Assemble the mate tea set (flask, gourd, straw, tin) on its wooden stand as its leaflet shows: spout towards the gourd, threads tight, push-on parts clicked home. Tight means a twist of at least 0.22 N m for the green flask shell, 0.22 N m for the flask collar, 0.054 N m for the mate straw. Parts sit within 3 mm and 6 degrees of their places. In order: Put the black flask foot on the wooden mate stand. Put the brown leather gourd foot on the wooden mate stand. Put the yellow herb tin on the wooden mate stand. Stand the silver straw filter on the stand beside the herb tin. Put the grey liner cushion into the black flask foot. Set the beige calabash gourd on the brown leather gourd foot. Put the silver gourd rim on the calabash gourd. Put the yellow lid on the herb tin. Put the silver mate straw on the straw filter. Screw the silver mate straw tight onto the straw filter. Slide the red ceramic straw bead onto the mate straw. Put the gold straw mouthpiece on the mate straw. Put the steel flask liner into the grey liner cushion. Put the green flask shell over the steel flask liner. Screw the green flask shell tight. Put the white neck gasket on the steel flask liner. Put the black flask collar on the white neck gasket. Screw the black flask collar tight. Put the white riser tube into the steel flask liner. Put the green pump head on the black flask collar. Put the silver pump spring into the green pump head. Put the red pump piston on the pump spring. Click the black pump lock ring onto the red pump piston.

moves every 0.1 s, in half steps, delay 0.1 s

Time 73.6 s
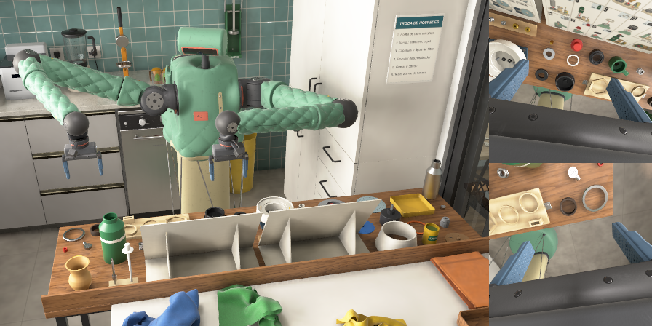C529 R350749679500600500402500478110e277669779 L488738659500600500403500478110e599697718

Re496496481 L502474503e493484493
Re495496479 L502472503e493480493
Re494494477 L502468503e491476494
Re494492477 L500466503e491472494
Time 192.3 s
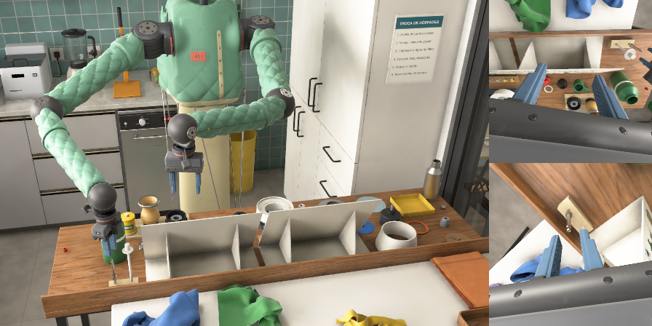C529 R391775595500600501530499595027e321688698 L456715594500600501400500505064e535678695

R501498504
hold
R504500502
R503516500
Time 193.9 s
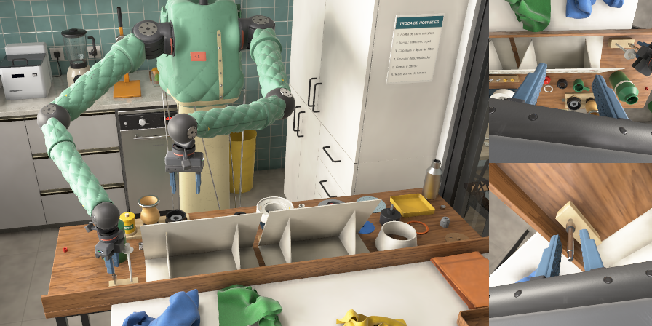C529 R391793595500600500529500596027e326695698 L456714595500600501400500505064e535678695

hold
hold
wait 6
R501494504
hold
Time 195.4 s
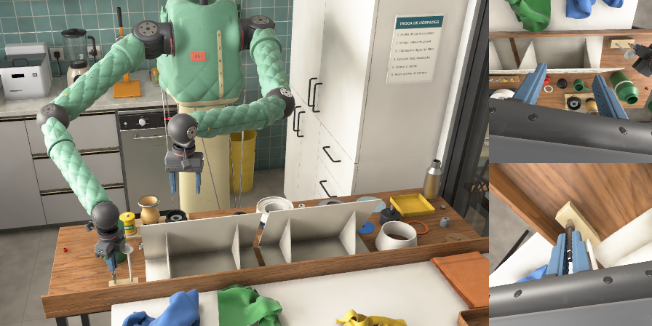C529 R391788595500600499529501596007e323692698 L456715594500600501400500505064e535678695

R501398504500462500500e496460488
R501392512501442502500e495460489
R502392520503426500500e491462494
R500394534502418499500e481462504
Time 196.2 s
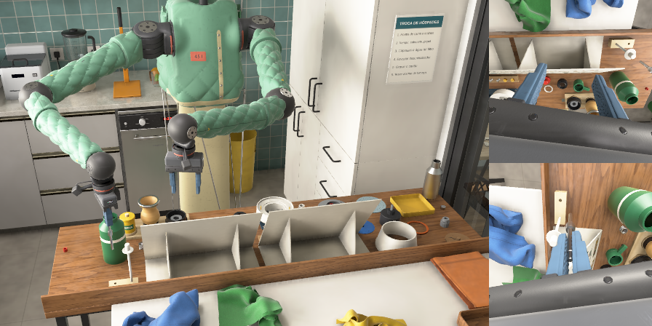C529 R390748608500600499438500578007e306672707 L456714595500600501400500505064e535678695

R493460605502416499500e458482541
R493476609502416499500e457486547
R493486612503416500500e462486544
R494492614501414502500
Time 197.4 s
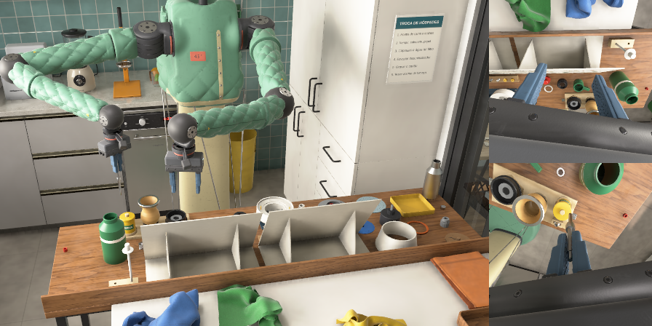C529 R384741677500600499445499416007e278660745 L456714595500600501400500505064e534678695

R496560588500416500500e490496524
R497580573500414500500
R498592553500414500500
R498598533500418500500
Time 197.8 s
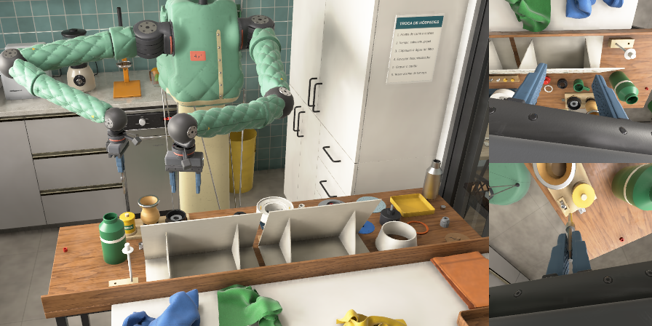C529 R382756694500600500505500400007e277661749 L457714595500600500400500505064e534678695

R500594517500426500500
R502576510500444500500
R502554506500464500500
R501524504
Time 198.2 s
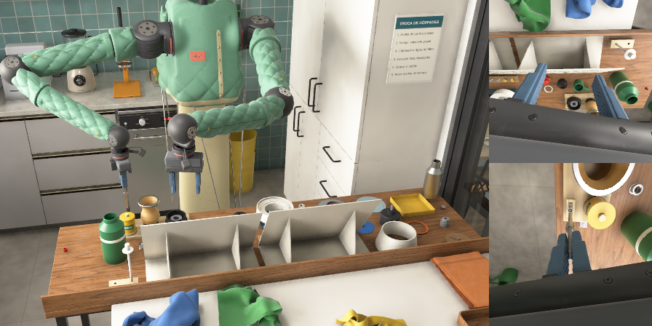C529 R382775697500600500551500414007e279666745 L456715594500600501400500505064e534678695

R501504504500496500500
R502496503
hold
hold
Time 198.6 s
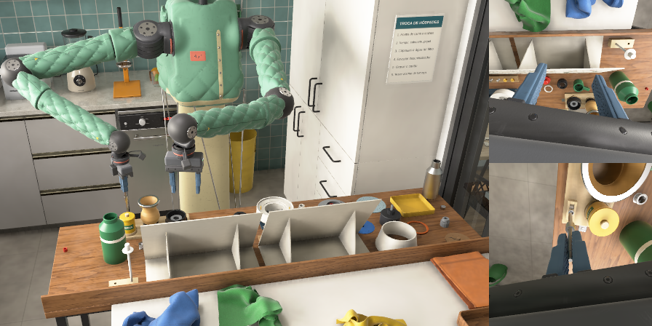C529 R382777697500600501554500416007e279667745 L456714595500600500400500505064e534678695

hold
hold
R503498500
hold
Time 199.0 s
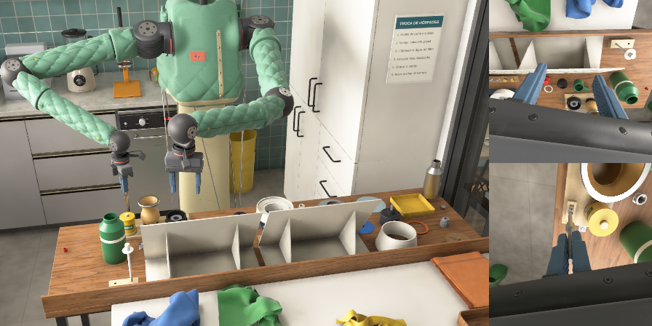C529 R382777697500600501554501416007e279667745 L456714595500600501400500505064e534678695

hold
hold
R501502504498500501500
R501508504
R501510502
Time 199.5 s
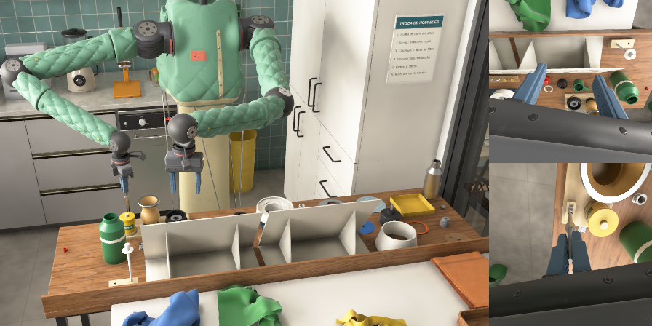C529 R382778697500600500554500416007e279667745 L456714595500600501400500505064e534678695

R501510502
R501510502
R502510503
hold
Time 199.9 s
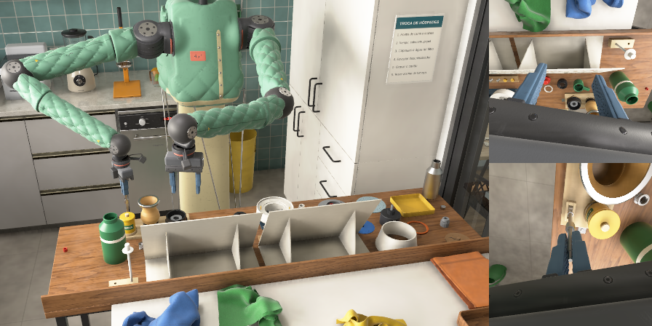C529 R382781697500600500554500416007e280668744 L456714595500600501400500505064e534678695

hold
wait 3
R501498504
hold
hold
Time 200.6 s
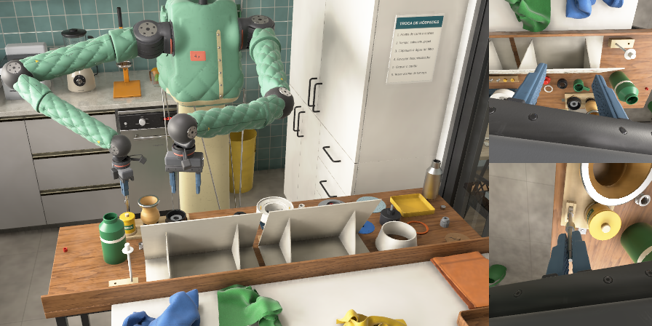C529 R382781697500600500554500416007e280668744 L456714595500600501400500505064e534678695

hold
R501498504500544500500
R501498504500588500500
R502498503500606500500e504504492
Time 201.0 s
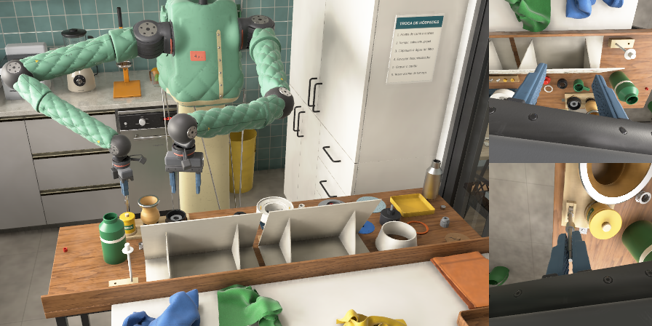C529 R382781697500600500535500406007e280669745 L456714595500600501400500505064e534678695

R502498503500606500500
R502498503500606500500
R502498503500608500500
R502498503500606500500
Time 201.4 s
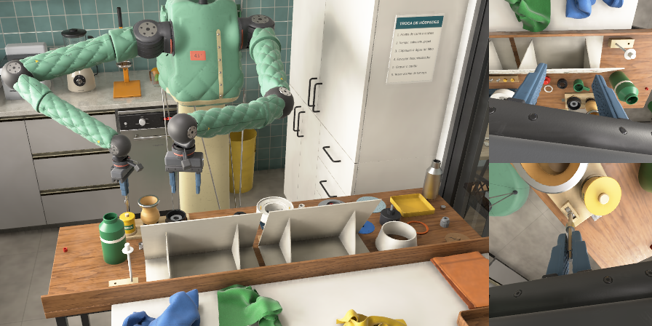C529 R382781697500600499458499409007e280669745 L456714595500600501400500505064e534677695

R502498503500606500500
R501498502500604500500
R501498502499604498500e504502492
R502498503499606498500
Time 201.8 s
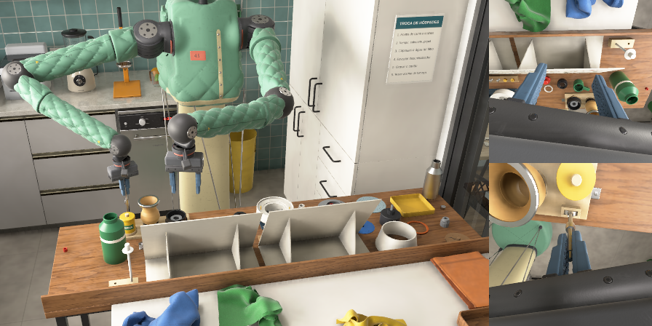C529 R382781697500600500406500465007e280670745 L456714595500600501400500505064e534677695

R502498503500606500500
R502498503500606500500
R501498502500606500500
R501498502500604500500
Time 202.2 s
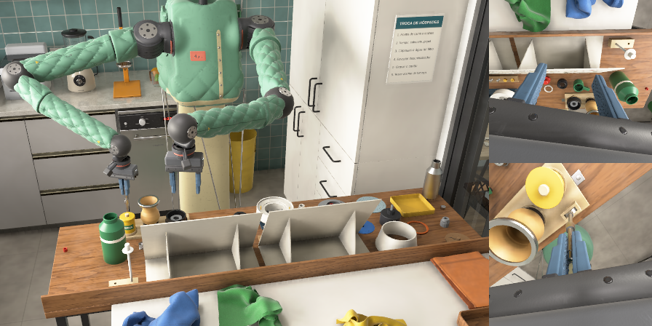C529 R382781697500600500410500543007e280671746 L456714595500600501400500505064e534678695

R502498503500606500500
R502498503498608501500
R502498503498600501500e502508496
R501498502500562500500
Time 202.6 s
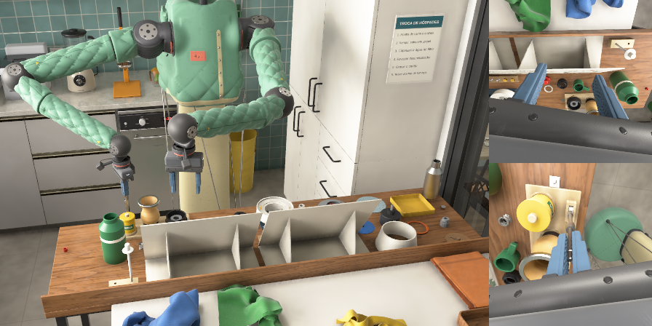C529 R382781697500600499466500594007e279672747 L456714595500600501400500505064e534677695

R501498502500522500500
hold
hold
R502498503500500500510
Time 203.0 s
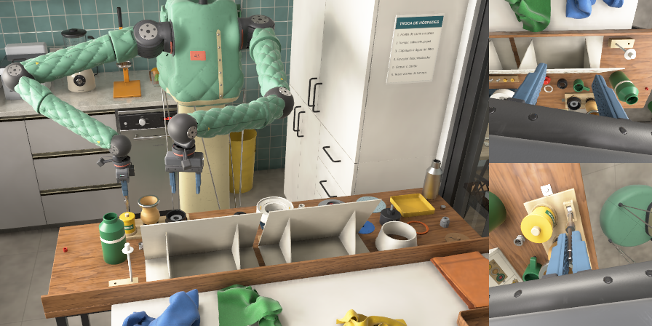C529 R382781697500600500483500599007e279672747 L456714595500600501400500505064e534677695

R502498503500500500509
hold
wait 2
R500496503
R500496503500494500500
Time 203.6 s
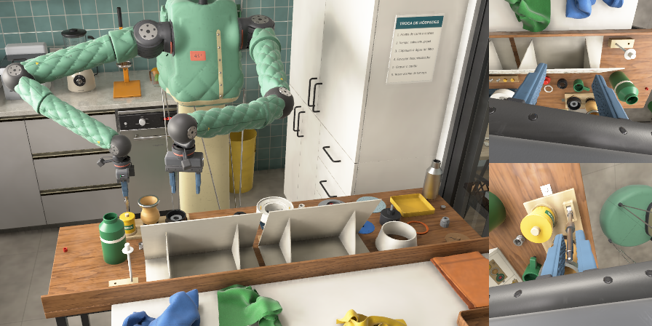C529 R382781697500600500483500599016e279672747 L456714595500600501400500505064e534677695

R501498502500456500500
R501498502500414500500
R502496503498394501500e504496488
R502496503498392501500
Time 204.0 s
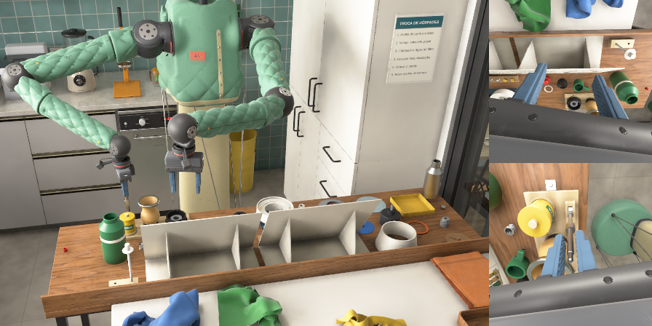C529 R382781697500600500445500584016e279671746 L456714595500600501400500505064e534677695

R501496502500388500500
R501498502501390502500
R502498503501392502500
R502498503500392500500
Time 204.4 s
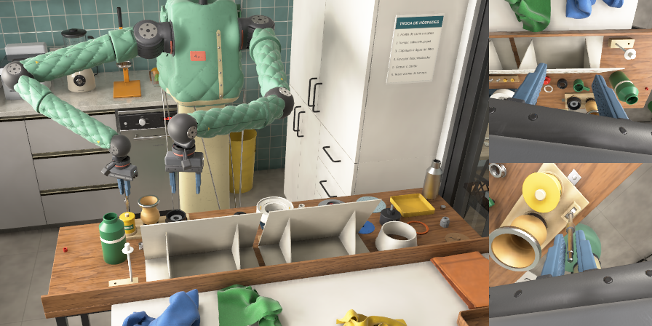C529 R382781697500600500401500517016e280671745 L456714595500600501400500505064e534678695

R501498504500390500500
R501496504500388500500e503496491
R501496502500390500500
R503496500498390501500
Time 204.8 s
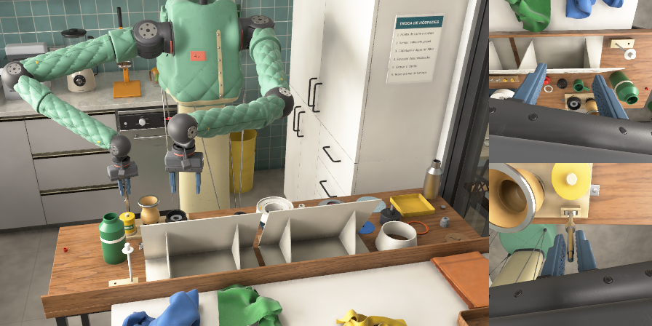C529 R382781697500600500420500440016e280669745 L456714595500600501400500505064e534677695

R502498503498390501500
R502498503500388500500
R500498503501392502500e505498487
R500496503501390502500
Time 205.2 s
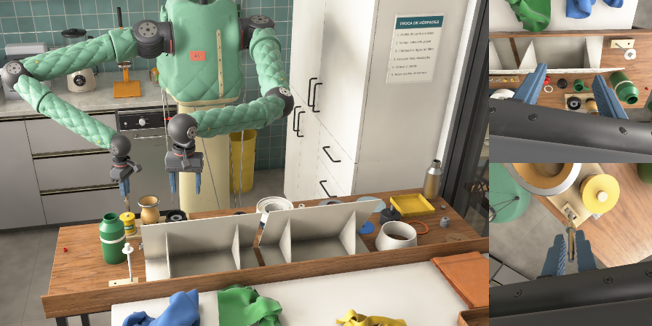C529 R382781697500600500488500401016e280669744 L456714595500600501400500505064e534677695

R503496500500390500500
R502498503500392500500
R502496503498390501500
R502496503498388501500e505496487
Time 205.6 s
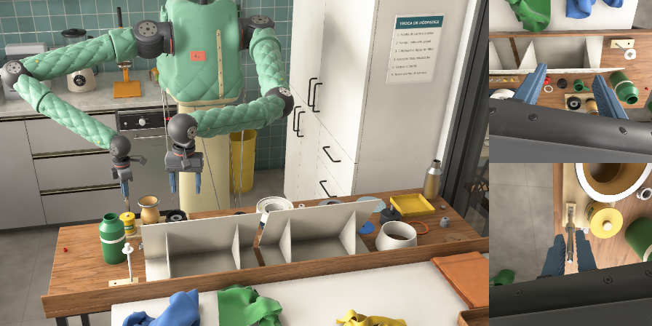C529 R382781697500600500564500423016e280668744 L456714595500600501400500505064e534677695

R502498503500390500500
R501496502500390500500
R502498503500392500500
R502498503500392500500
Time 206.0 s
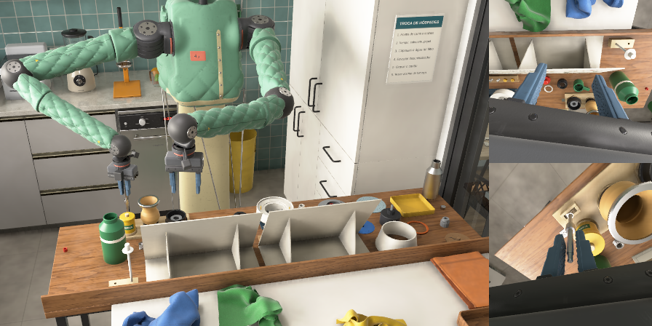C529 R382781697500600500600500494016e280667743 L456714595500600501400500505064e534678695

R502498503500390500500
R500496503500398500500
R501496502500434500500
R502496503500476500500
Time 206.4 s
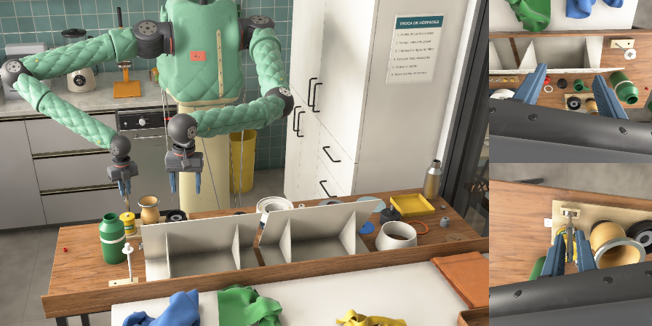C529 R382781697500600500577500564016e280667743 L456714595500600501400500505064e534678695

Re505496487
R501498502500500500484
hold
hold
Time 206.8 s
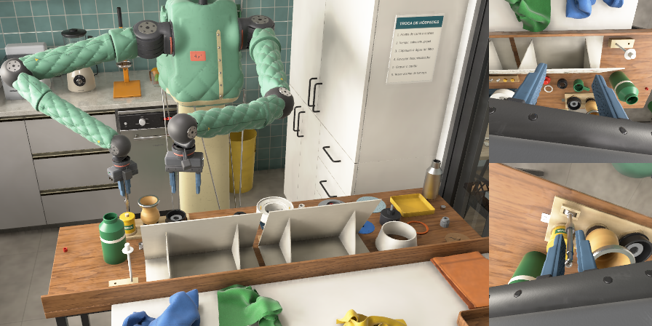C529 R382781697500600500574500567007e281666742 L456714595500600501400500505064e534678695

R501498504
R501498504498508501500
R501498504500546500500
R502498503500586500500
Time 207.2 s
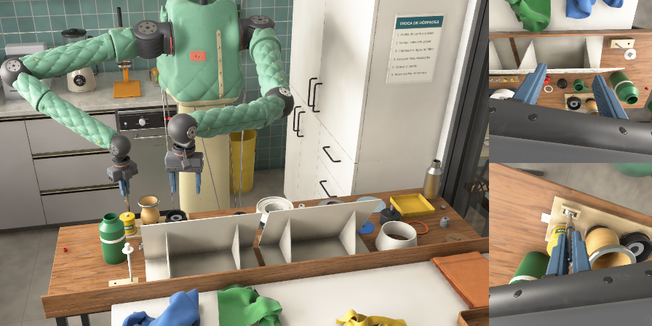C529 R382781697500600499578500563007e280666742 L456714595500600501400500505064e534678695

R502498503500608500500
R502498503501610502500
R502498503500610500500
R502498503500610500500
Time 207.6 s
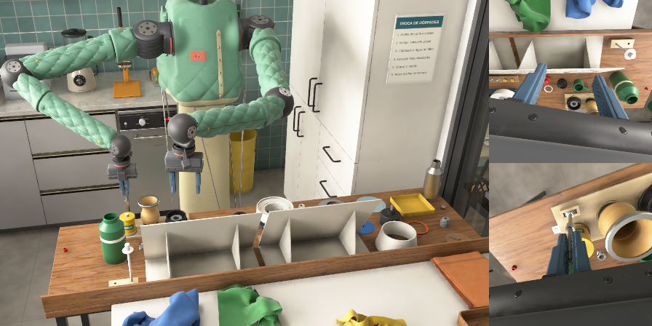C529 R382781697500600499599500490007e280668743 L456714595500600501400500505064e534678695

R502498503500610500500
R502498503502612499500e504504492
R501498502502608499500
R501498502500610500500
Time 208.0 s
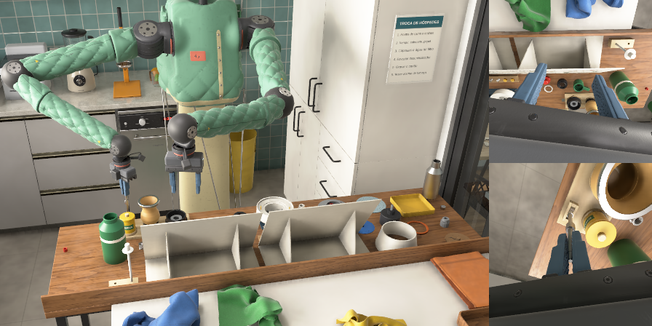C529 R382781697500600500561500420007e280668744 L456714595500600501400500505064e534677695

R502498503500610500500
R501498504500610500500
R501498504500610500500
R502498503500610500500e503504493
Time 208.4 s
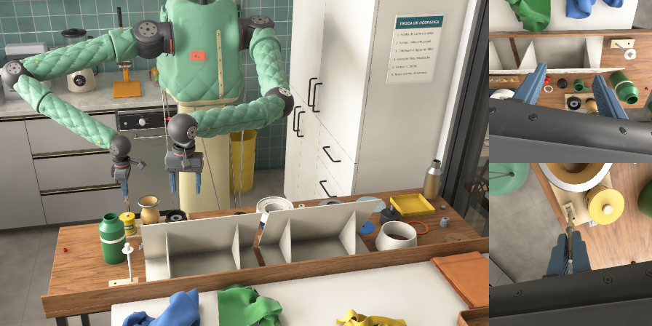C529 R382781697500600500484500401007e280669745 L456714595500600501400500505064e534678695

R502498503500610500500
R501498502500610500500
R501498502500612500500
R502498503500610500500
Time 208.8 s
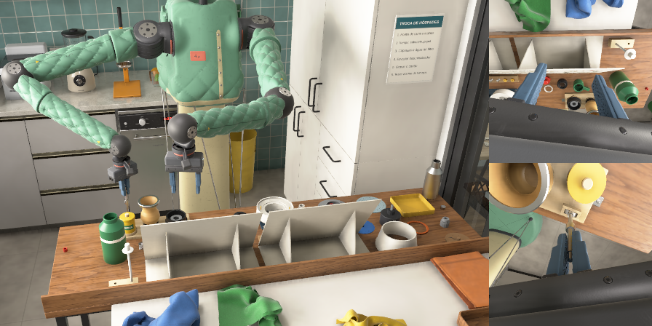C529 R382781697500600500417500444007e280670745 L456714595500600501400500505064e534678695

R502498503500610500500
R502498503500610500500
R502498503500612500500e504504492
R502498503500610500500
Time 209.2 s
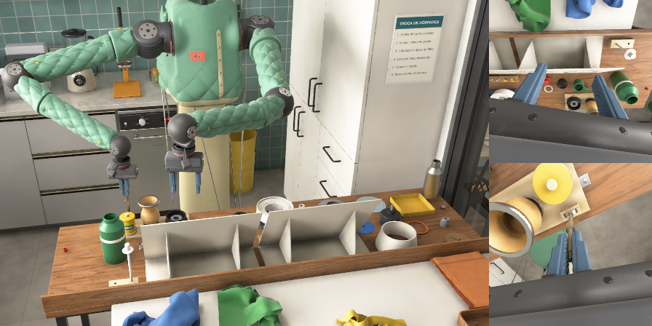C529 R382781697500600500402500522007e280671746 L456714595500600501400500505064e534677695

R501498502500610500500
R501498504500610500500
R501498504498610501500
R502498503498602501500
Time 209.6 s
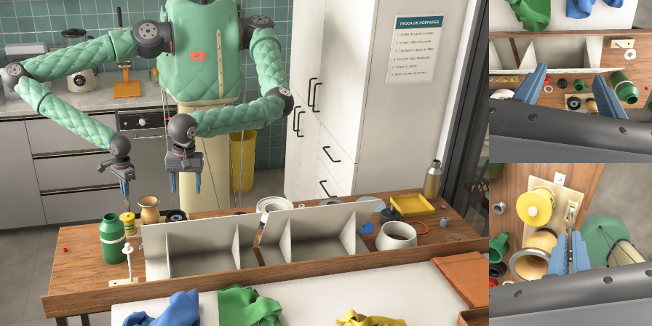C529 R382781697500600500449500586007e279672746 L456714595500600501400500505064e534677695

R501498502500566500500
hold
hold
hold
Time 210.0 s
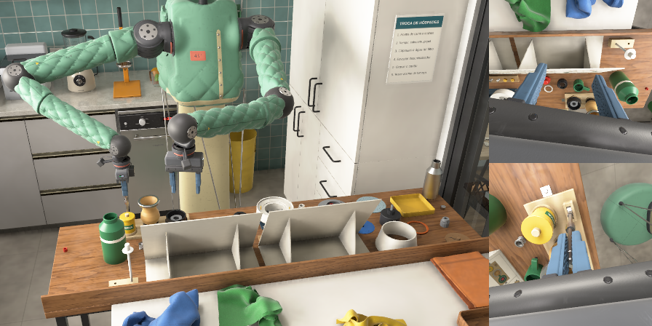C529 R382781697500600500486500599007e279672747 L456714595500600501400500505064e534677695

R502498503500500500510
R502498503500500500509
hold
hold
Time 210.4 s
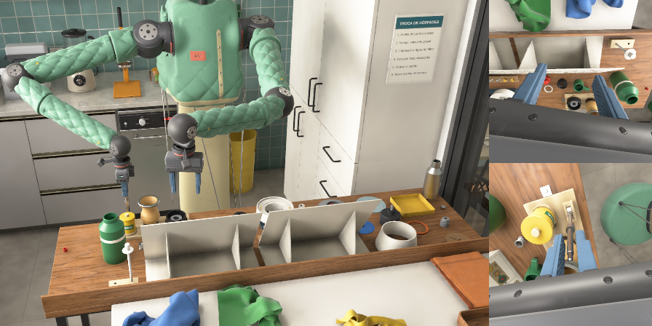C529 R382782697500600500486500599016e279672747 L456714595500600501400500505064e534677695

R502496503498476501500
R502496503498432501500e504496488
R501496502500402500500
R501496502500392500500
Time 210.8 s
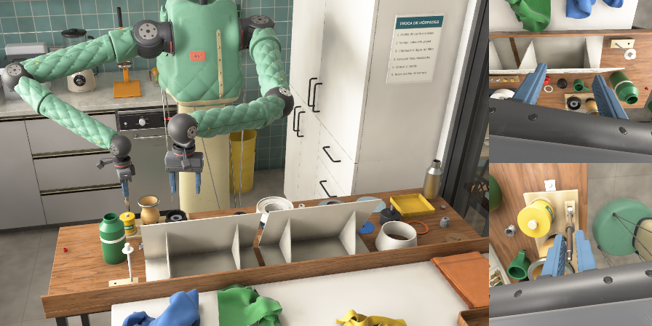C529 R382781697500600499447501585016e280671746 L456714595500600501400500505064e534677695

R501498504501390502500
R501498504500390500500
R501498502500390500500
R501496502500392500500
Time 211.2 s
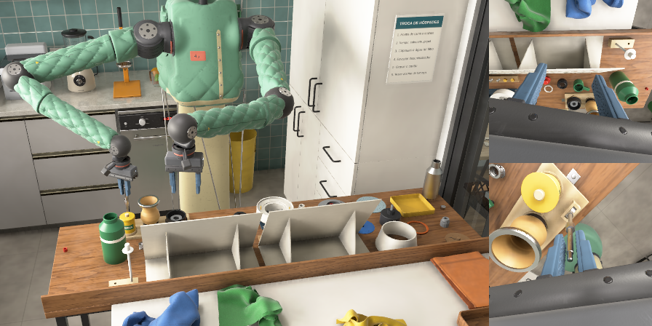C529 R382782697500600500402500519016e280671746 L456714595500600501400500505064e534677695

R501496502500392500500
R502498503498390501500e505498487
R502498503498388501500
R501496502501390502500
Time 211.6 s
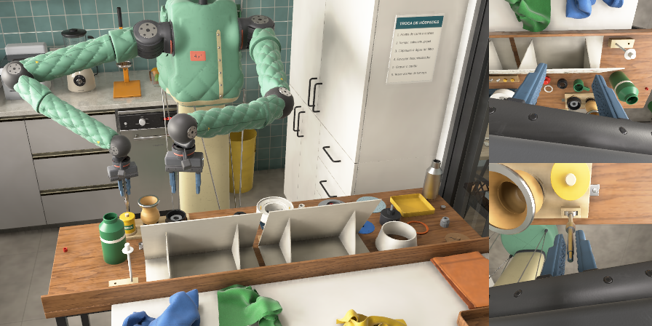C529 R382782697500600499419500441016e280670745 L456714595500600501400500505064e534678695

R500496503501392502500
R502498503500388500500
R502498503500388500500
R502498503500390500500e505496487
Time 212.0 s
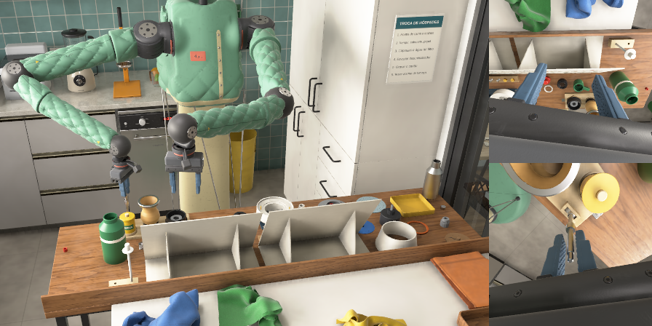C529 R382782697500600500487500401016e280670745 L456714595500600501400500505064e534678695

R502496503498390501500
R501496502498390501500
R502498503500390500500
R502498503500388500500
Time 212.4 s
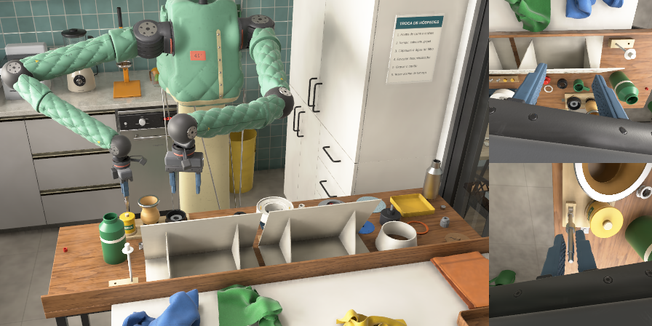C529 R382782697500600500563500422016e280668744 L456714595500600501400500505064e534677695

R502496503500390500500
R501496502500390500500e505496487
R501496502500390500500
R502496503498392501500
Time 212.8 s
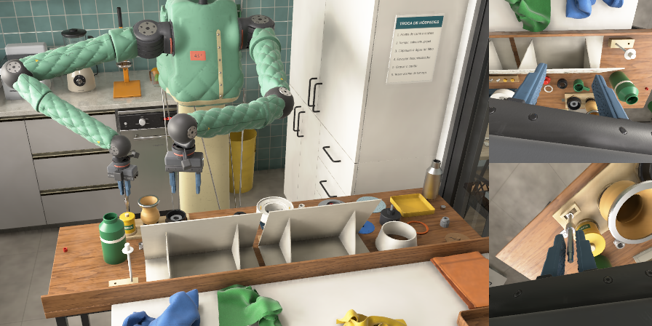C529 R382781697500600500600500492016e280667743 L456714595500600501400500505064e534677695

R501498504498388501500
R502498503500390500500
R501498502500414500500
R501496502500460500500
